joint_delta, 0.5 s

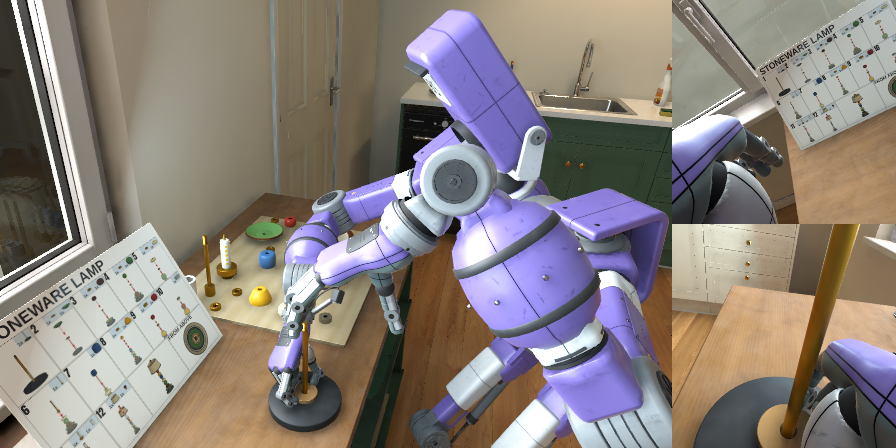R joints 85 41 -75 106 64 -45 34, 477 5 19, -23 33 -91, 81 59 1, 26, tips 16 19 107, 16 77 108, 6 44 64, -10 42 57. L joints 112 55 -36 109 83 -102 22, 493 230 362, 0 0 -100, -91 42 0, 96, tips 15 12 123, 21 -106 124, 4 -106 125, -13 -107 122. Torso joints 372. Base. Camera 675 669 722, -31 -84 -44, -94 34 3

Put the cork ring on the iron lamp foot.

R499500500498500501498510t499493504i499506507m500500500r500500500 L500500500499500500499500 B500500500
